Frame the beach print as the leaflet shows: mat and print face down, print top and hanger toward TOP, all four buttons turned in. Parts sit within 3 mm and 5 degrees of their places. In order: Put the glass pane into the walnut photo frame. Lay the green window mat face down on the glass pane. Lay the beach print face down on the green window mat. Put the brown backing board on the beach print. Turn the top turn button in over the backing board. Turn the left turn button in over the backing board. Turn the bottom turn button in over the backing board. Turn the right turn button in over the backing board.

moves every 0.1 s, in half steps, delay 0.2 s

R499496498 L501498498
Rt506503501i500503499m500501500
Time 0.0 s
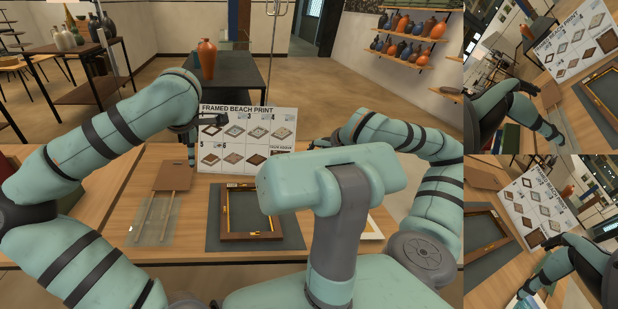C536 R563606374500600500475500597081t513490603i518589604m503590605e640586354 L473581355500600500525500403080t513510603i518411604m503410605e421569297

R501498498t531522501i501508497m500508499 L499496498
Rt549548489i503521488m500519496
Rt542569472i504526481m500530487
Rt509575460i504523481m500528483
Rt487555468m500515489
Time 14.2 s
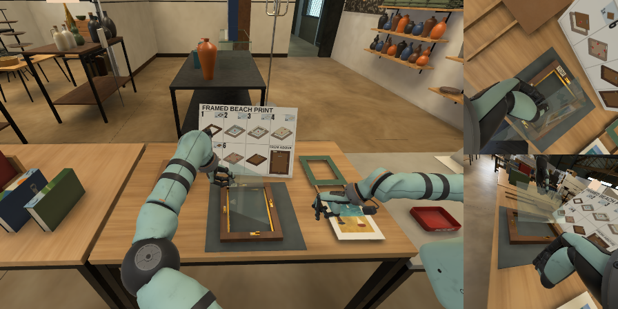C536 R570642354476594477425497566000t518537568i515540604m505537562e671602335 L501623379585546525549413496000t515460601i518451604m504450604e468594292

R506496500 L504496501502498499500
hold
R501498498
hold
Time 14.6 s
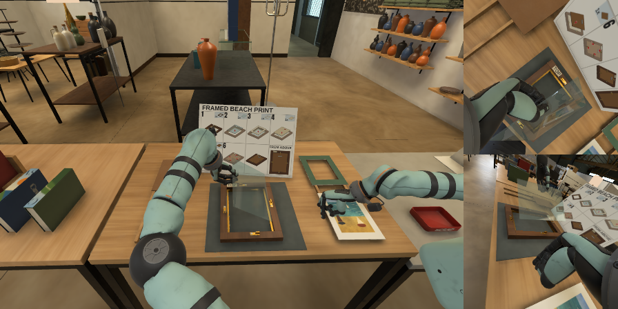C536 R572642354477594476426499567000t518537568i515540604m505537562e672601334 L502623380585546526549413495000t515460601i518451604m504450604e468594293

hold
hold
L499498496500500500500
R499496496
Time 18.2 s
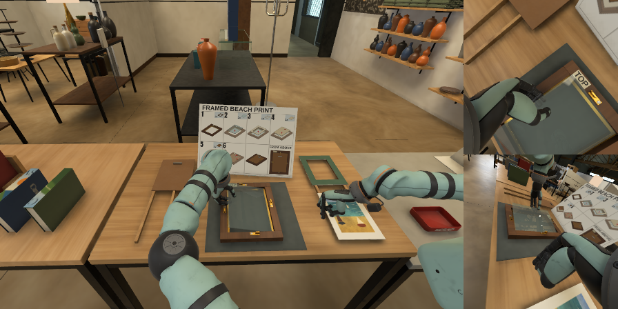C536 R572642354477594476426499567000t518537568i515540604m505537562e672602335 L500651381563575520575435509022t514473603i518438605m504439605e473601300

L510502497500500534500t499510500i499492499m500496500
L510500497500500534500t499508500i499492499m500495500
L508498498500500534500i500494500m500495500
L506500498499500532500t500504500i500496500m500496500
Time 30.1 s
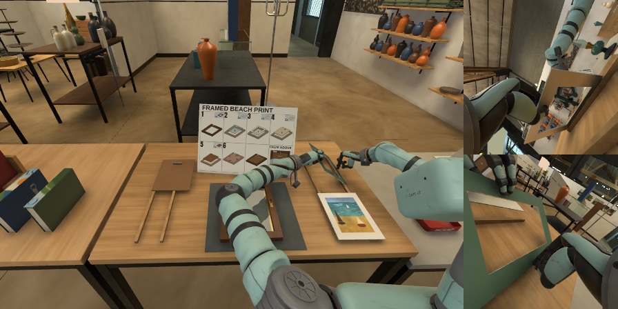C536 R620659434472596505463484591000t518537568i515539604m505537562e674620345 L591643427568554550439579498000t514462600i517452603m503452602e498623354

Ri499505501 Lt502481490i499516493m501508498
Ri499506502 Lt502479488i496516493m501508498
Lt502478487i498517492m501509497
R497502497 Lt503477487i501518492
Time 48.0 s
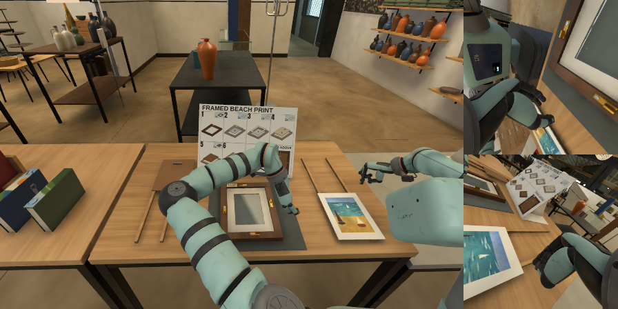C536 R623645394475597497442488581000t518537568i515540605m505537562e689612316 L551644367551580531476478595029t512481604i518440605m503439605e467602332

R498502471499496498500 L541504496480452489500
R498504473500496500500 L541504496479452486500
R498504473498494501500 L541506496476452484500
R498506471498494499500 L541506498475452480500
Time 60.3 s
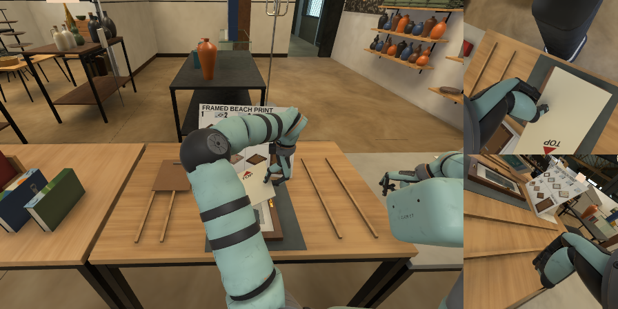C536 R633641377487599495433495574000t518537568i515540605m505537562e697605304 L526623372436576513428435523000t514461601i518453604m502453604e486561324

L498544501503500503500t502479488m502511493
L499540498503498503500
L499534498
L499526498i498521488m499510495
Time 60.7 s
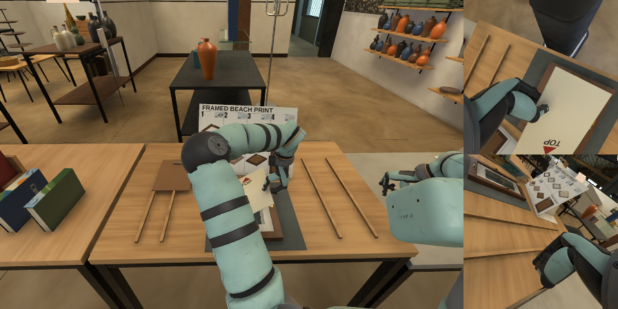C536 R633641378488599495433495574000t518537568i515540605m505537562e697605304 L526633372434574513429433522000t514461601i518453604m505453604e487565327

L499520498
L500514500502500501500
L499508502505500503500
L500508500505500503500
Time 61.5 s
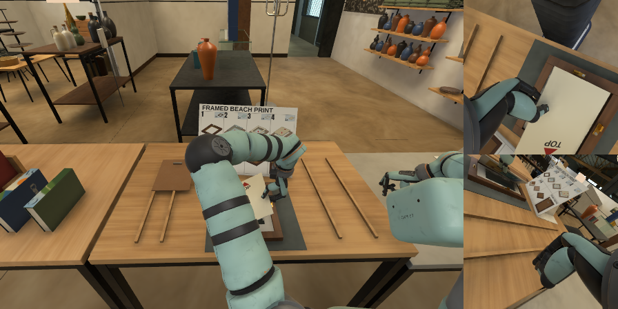C536 R633641378487599495433495574000t518537568i515540605m505537562e697605304 L527641372431570518432429517000t514461601i518453604m503454604e487567329

L500512492506500505500
L498506494502500506500m499509495
L499504496t501484492i499516492m499507496
L499504498501500496500t500494498i499506498m500503499
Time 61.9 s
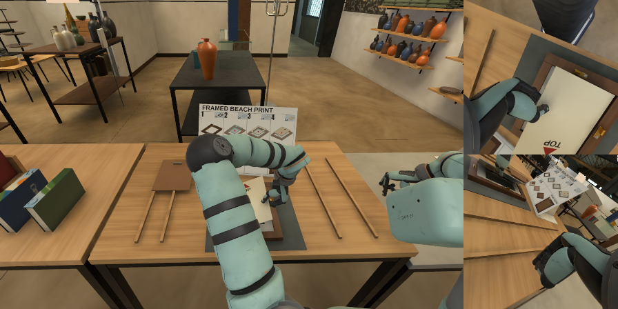C536 R633641378488599495433495574000t518537568i515540605m505537562e697605304 L527645371429566522435425513000t514461601i518453604m505453604e488567330

L501504498501500489500t500501500i501500500m501500500
L499504498500500485500t501501500i503499500m501499500
L500504500500500485500t501500499i501501499m500501499e485510498
L502506499502500485500t501500500i501501500m500501499
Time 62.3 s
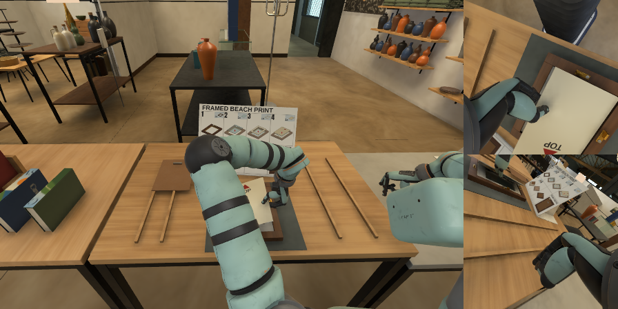C536 R633641378487599495433495574000t518537568i515540605m505537562e697605304 L527646371433571522430430513000t514463602i517451605m505451605e486568330

L501506498501500483500t500503500i501497500m500497499
L499510498501500481500t499511502i501493500m500493500
L498512499502500479500i500494500m499495500
L498512499502500479500t499513502i499491500m499493500
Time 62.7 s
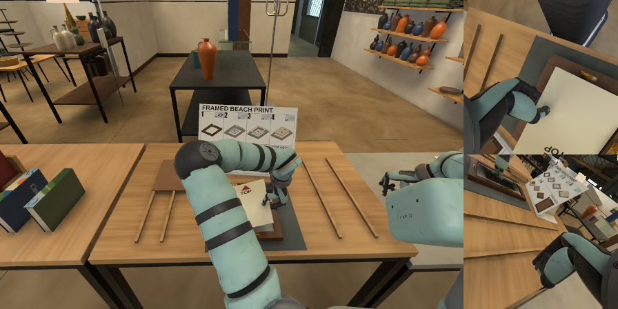C536 R633641378487599495433495574000t518537568i515540605m505537562e697605304 L528649371442578523422439512006t514467602i518448605m505448605e480571328

L496510499501500481500t499511501i499492500m499493500
L496506499501500481500
L496504499502500479500t500504500i500498500m499498500
L493502498502500479500t500507500i500495500m499494500
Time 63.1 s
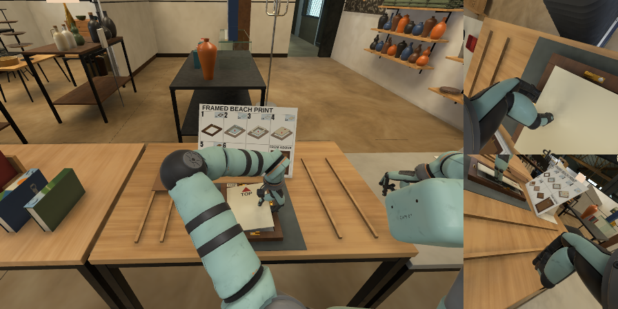C536 R633641378488599495433495574000t518537568i515540605m505537562e697605304 L528652371455586523414451512028t513480604i518438605m504440605e473575326

L493502498501500481500i500494500
L496500499501502481500t500506500m500495500
L496500499501500483500
L504498499501500489500t500503500m500498500
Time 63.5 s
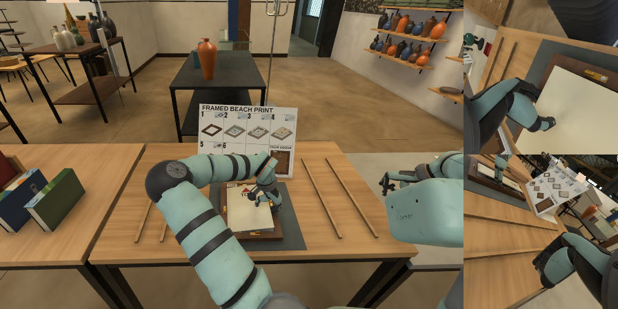C536 R633641378488599495433495574000t518537568i515540605m505537562e697605304 L527653372468592524407465512040t512487604i518432605m503434605e466580323

L514498498
L516498497
L510498499i500498501m500499500
L500500500i500497501
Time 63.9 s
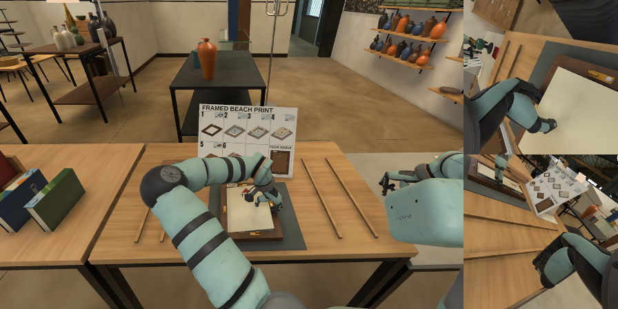C536 R633641377488599495433495574000t518537568i515540605m505537562e697605304 L529653372473593524406469512043t512489604i518434605m503432605e466581323

L489500499
L482502497
L479502498
L483502499
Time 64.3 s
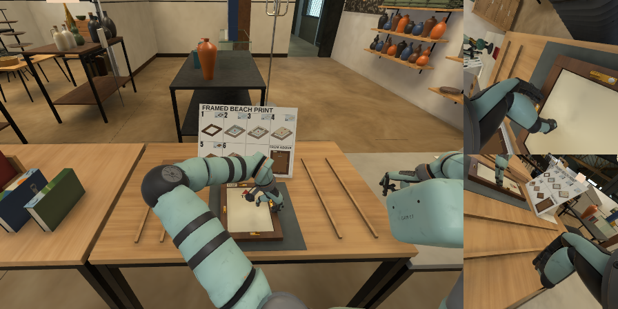C536 R633641377487599496433495574000t518537568i515540605m505537562e697605304 L529652372473593524405470512045t512489604i517430605m503432605e465581322

L491498498i501500500
L497474497i501501500
L499448496500500500500e503480491
L501436496i500501500
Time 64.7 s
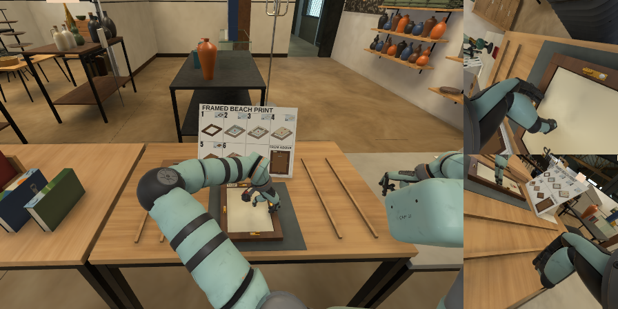C536 R633641378488599495433495574000t518537568i515540605m505537562e697606304 L526651372473593524405470512045t512489604i518431605m503432605e464581321

L501438498
L499460498
hold
hold
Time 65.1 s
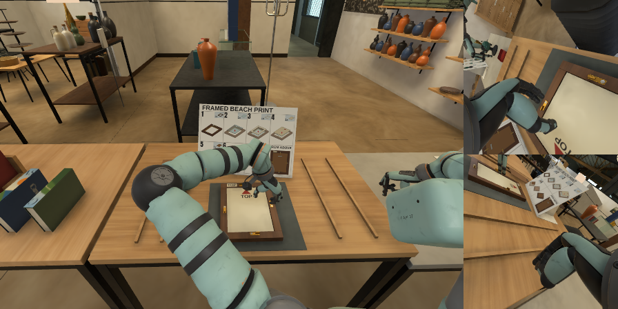C536 R633641377488599496433495574000t518537568i515540605m505537562e697605304 L527639371473593524405470512045t512489604i518432605m503432605e464577318

L499498498
hold
B501505505
B503515513
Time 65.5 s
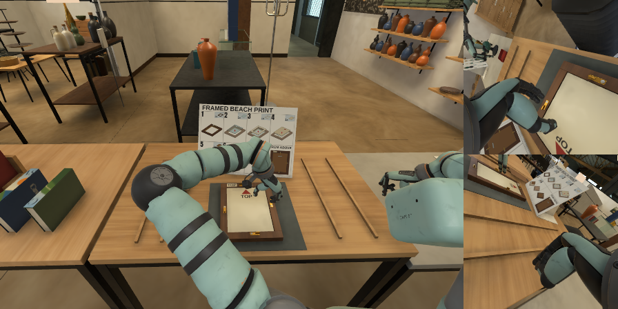C536 R633641378488599495433495574000t518537568i515540605m505537562e697605304 L526639372473593524405470512045t512489604i518432605m503432605e464577318

B505525521
B507535530
B508544538
B509551544
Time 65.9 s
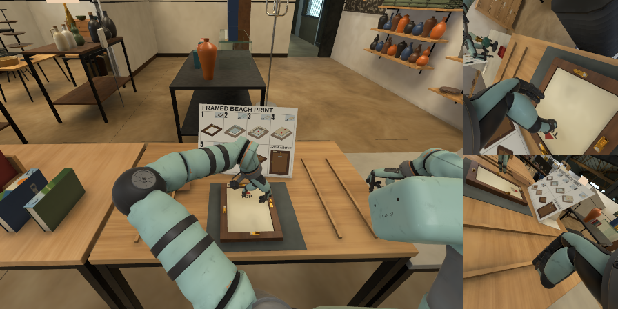C536 R615641384487599495428495570000t518537568i515540605m505537562e683605315 L509639371471593522405469506045t512489604i518432605m503432605e449577314

B510557549
B510561553
B511564556
B511565557
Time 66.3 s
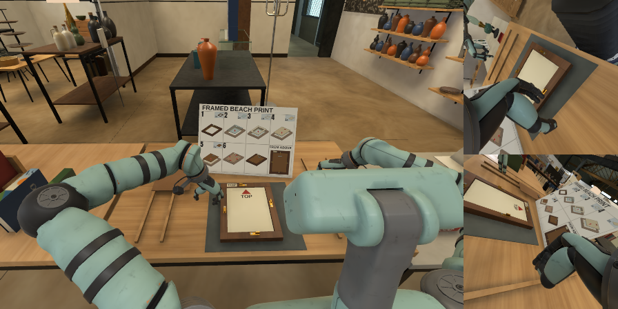C536 R569641394489599493419495558000t518537568i515540605m505537562e647605335 L466639366468593518405469492045t512489604i518432605m503432605e415577300

B511565557
B510562554
B510558550
B509552545
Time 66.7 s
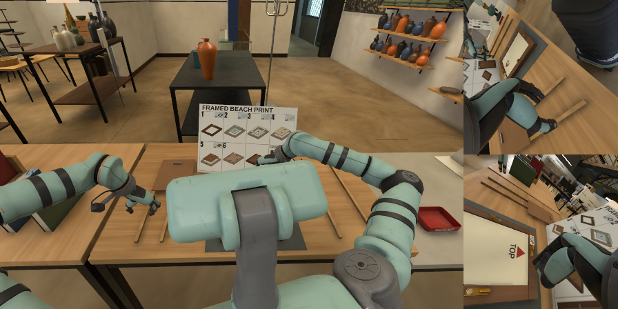C536 R514641397490599491410495544000t518537568i515540605m505537562e602605352 L417640352466593512408470476045t512489604i518432605m503432605e380577278

B508544539
B507536531
B505527523
B503516514
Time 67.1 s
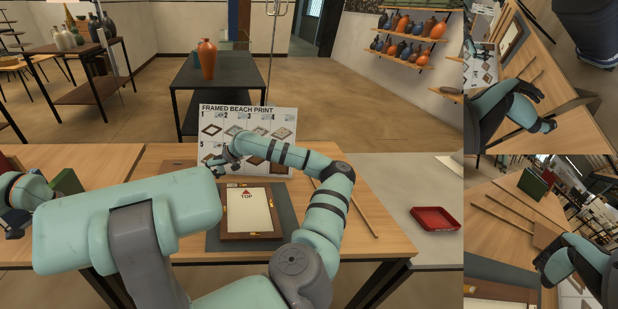C536 R475641393492599490406495532000t518537568i515540605m505537562e568605360 L385640337465593508411470465045t512489604i518432605m503432605e357577260

hold
hold
hold
hold
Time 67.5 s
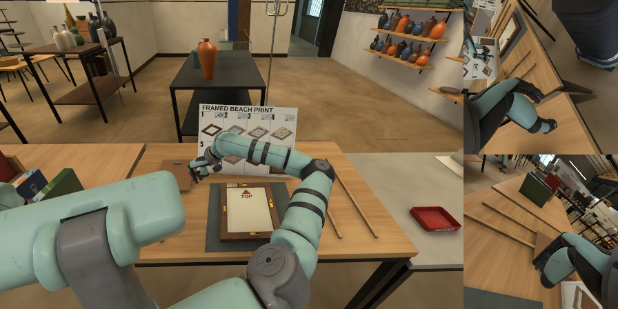C536 R468641392492599490405495530000t518537568i515540605m505537562e561605360 L379639333465593507412470463045t512489604i518432605m503432605e352577256

hold
hold
hold
hold
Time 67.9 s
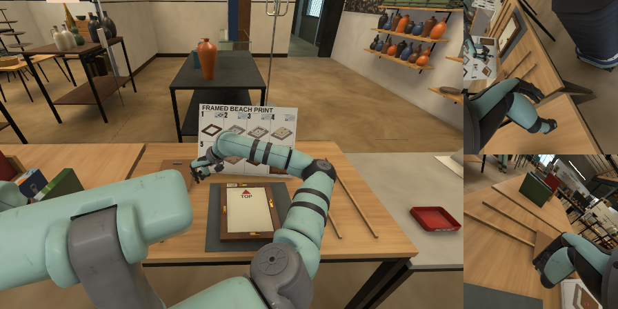C536 R468641392492599490405495530000t518537568i515540605m505537562e561605361 L379640333465593507412470463045t512489604i518432605m503432605e352577255

Ri500501500
Rt500500508i499509502
Rt498491526i497525504
Rt496470535i498539501
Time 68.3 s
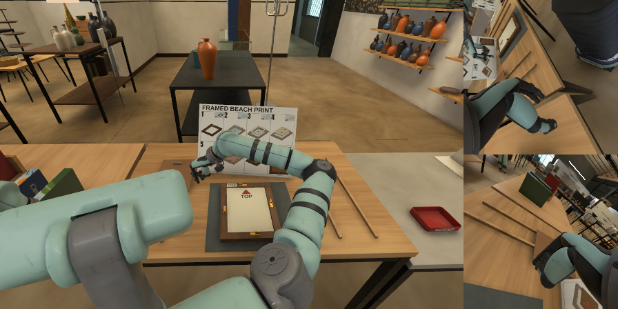C536 R469641392492599490405495530000t518537569i514542605m505537562e561605361 L380639333465593507412470463045t512489604i518432605m503432605e353577256

Rt496455526i500539497
Rt498465512
Rt499478501
Rt500491499i500504499
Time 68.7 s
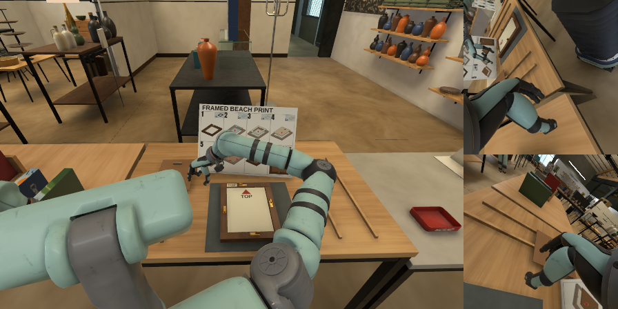C536 R468641392492599490405495530049t513499605i513585605m505537562e561605361 L380640333465593507412470463045t512489604i518432605m503432605e353577256

Rt500495499
Rt500502500i500499500
R494498508499506498500t500508499i500494501
R484498524497514497500t499511495i499490497 L500498500499500498500
R467498550496528493500t499513489i499489491 L499498504500500494500
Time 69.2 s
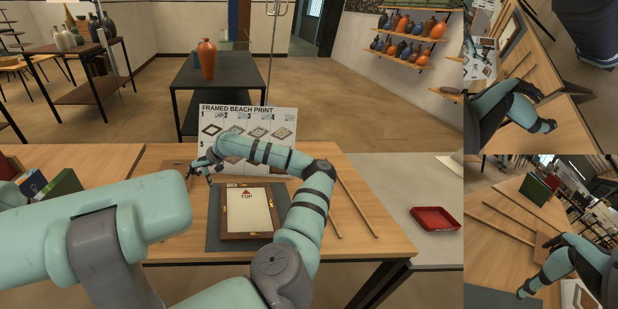C536 R468641392492599490405495531057t513492604i513587605m505537562e560606361 L380639333465593507412470463045t512489604i518432605m503432605e353577256

R449502578495546489500t500512488i500491489 L500496506500500492500
R438502592497556489500t501512491i501492488 L498496507500500492500
R437502594500560485500t501511495i501491493 L500496506500502492500
R439502589502560487500t501509498i501490497 L500496506500502492500
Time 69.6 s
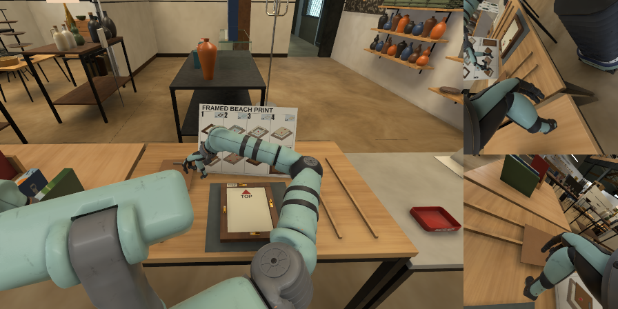C536 R460642406495599487416503554033t513508593i513572596m505537562e545605368 L380639335469595506411473463045t512489604i518432605m503432605e352578257

R443504582505560488500i501490499 L499496504500500492500
R450510576507560489500t500502500i500495500 L501496504500500492500
R454514568510558491500t500504500i500495500 L501496504502502491500
R459518556512554492500t499499500i500497499 L501496504502502493500
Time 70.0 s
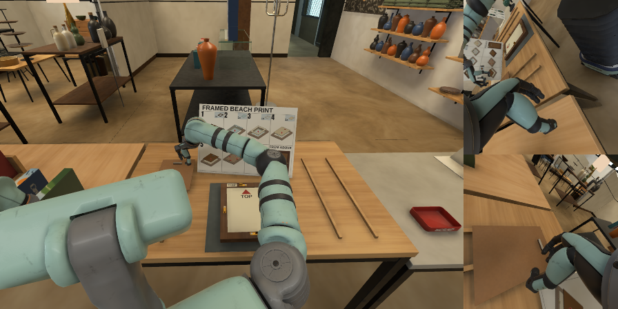C536 R447644426499599487448511585017t514518590i514560591m505537562e519604371 L379639336475597506409479464045t512489604i518432605m503432605e352579258

R466520546515550495500t500497500i500499500 L499496502500500494500
R476516532516540497500t500502500i500499500 L501496502500500494500
R485510519514528498500t501504500
R493506511510518499500
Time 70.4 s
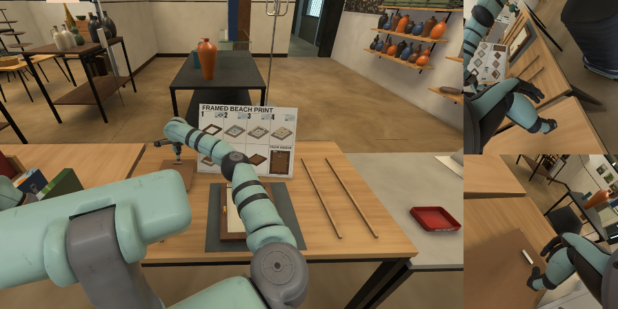C536 R439648438500600494485506599016t514518591i514557591m505537562e496606366 L379639338481598506408484464045t512489604i518432605m503432605e351580258

R499502502508510500500t500505498i501493498m500500499
R503500497t500499500i500499500 L502496499499500498500
R505498496502502501500t500501499i500498499
Rt500499501i499503501m500500501
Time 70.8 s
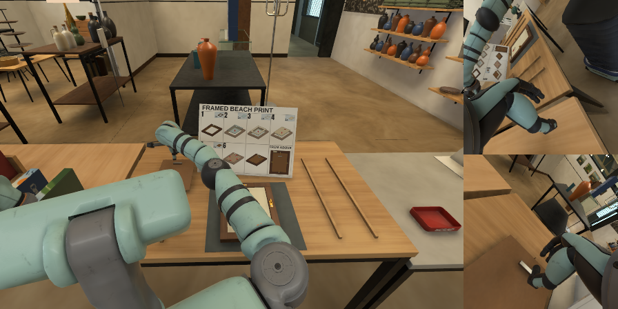C536 R436650441500600500497500600009t514524590i515553591m505537562e489607363 L379639338482598507408485465045t512489604i518432605m503432605e351580258

hold
R506498494i500502501
hold
R506502494
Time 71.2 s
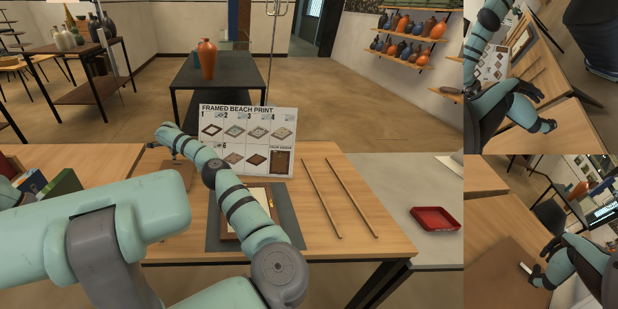C536 R436650441500600500497500600011t514523590i514556591m505536562e489607363 L379639338482598506408486465045t512489604i518432605m503432605e351580258

R506520492
R508534491
R508536491
R508532493 L504496499
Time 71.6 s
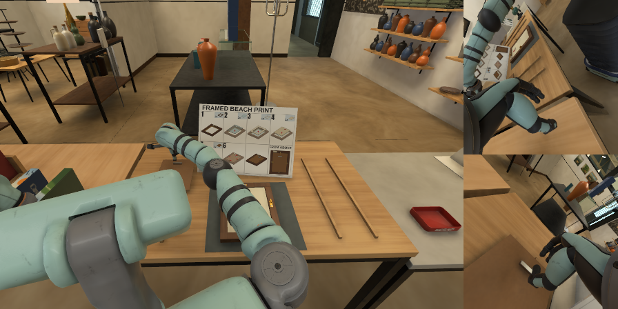C536 R437653441500600500498500600011t514523591i515556592m505537563e491609364 L379639338482598506408486465045t512489604i518432605m503432605e351581258

R508524493
R505516494
R505508494
hold
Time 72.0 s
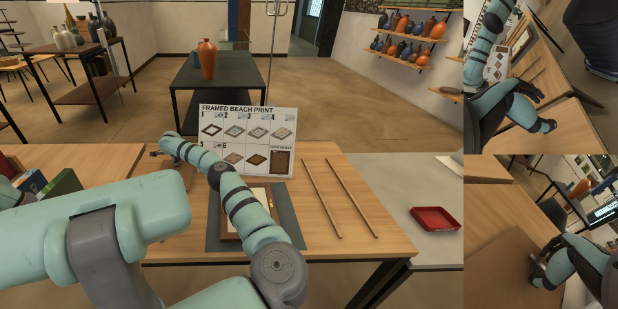C536 R437660441500600500497500600011t514523591i515556592m505537563e493612365 L379639338482598506408486465045t512489604i518432605m503432605e351580258

hold
Rt500501500
Rt500505500i500496500
hold
Ri500496501
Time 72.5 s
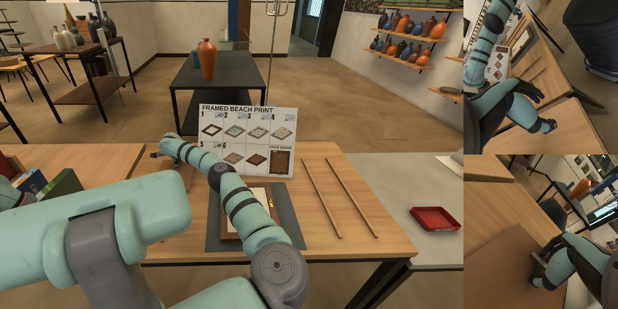C536 R437661441500600501498499600010t514523590i515556591m505537563e493613365 L379639338482598506408486465045t512489604i518432605m503432605e351580259

Ri500496501
R503502497i500496501
Rt500501500i500496500
Rt500502500i500496501
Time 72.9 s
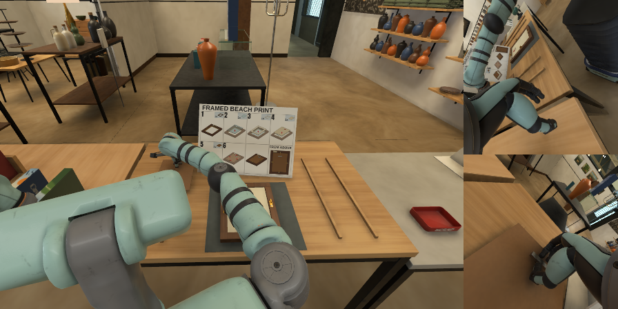C536 R437661441500600500498499600003t514528590i515551591m505537563e493613365 L379639338482598506408486465045t512489604i518432605m503432605e351580259

R505502494t500497500i500496501
Ri500496501
Rt501501500i500499500
Rt501510496i501494496m500500498
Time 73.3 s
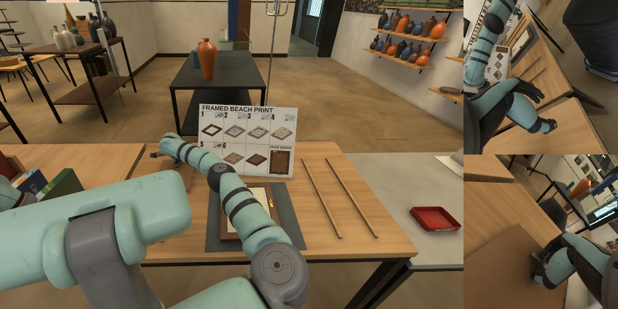C536 R437661441500600501498499600002t514527590i516546591m505537563e493613365 L379639338482598506408486465045t512489604i518432605m503432605e351580259

Rt503518491i503488491m500500497
Rt503519489i504485489
Rm500500497
Rt503520488i504484488m500500497
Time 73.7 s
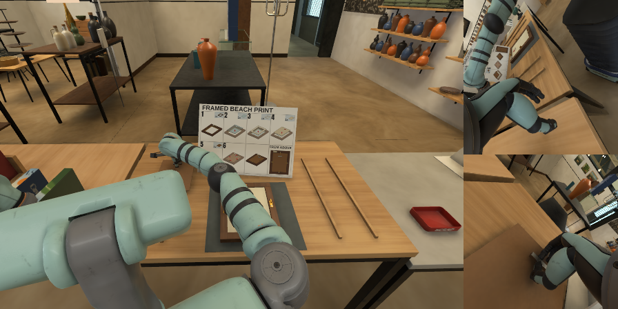C536 R437661441500600501498499600000t514529590i516545590m505537560e493613365 L379639338482598506408486465045t512489604i518432605m503432605e351580259

hold
Rm500500497
hold
hold
Ri504483488m500500498
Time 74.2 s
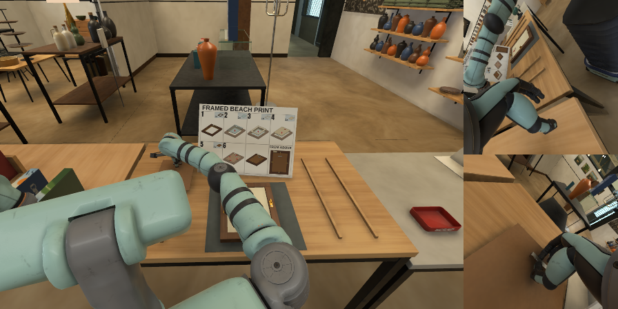C536 R437661440500600501498499600000t514529590i516546591m506537555e493613365 L379639338482598506408486465045t512489604i518432605m503432605e351580259

R503498497
R503494497
R503478495m500501499
R505458494
R506446494
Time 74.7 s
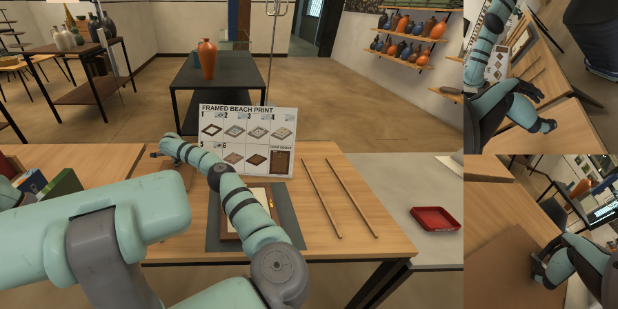C536 R437659441500600500497500600000t514529590i516545591m506537554e493612365 L379639338482598506408486465045t512489604i518432605m503432605e351581259

R506446494
R505458494
R503472495
R503484495
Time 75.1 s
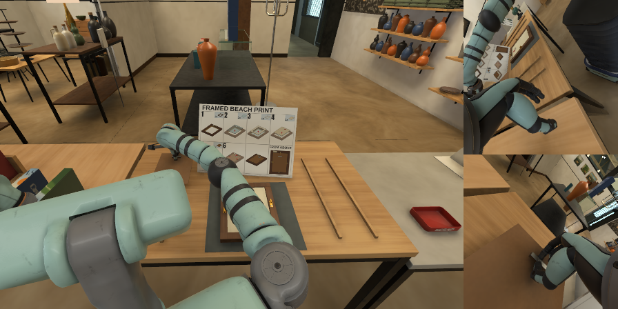C536 R437649441500600500497500600000t514529591i516545591m506538553e493607365 L379639338482598506408486465045t512489604i518432605m503432605e351580258

hold
hold
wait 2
R504492484499498496500e497492497
R501486470500496492500
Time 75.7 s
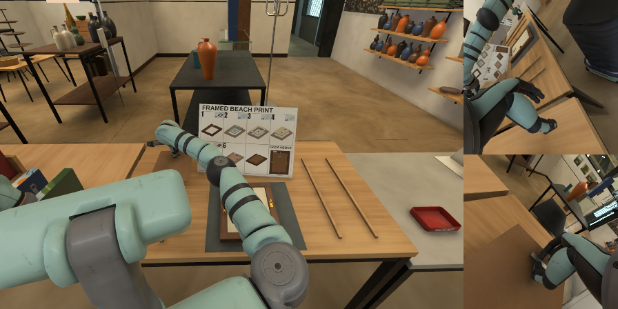C536 R437648441500600500497500600000t514529591i516545591m506538553e493606364 L379639338482598506408486465045t512489604i518432605m503432605e351580258

R504474451501494489500
R512470436502492487500
R530470434502492487500 L504496499
R548474439502494491500 L502496499501502498500
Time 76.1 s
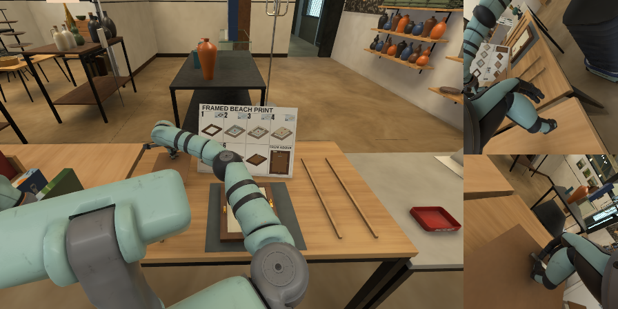C536 R438644431508600502493498600000t515529591i516545591m506538553e501600367 L379639338482598506408486465045t512489604i518432605m503432605e351580258

R565482445501496496500e580470509 L502496499
R577488450498496499500
R585492456496498501500 L504494499499500498500
R589496463497500503500
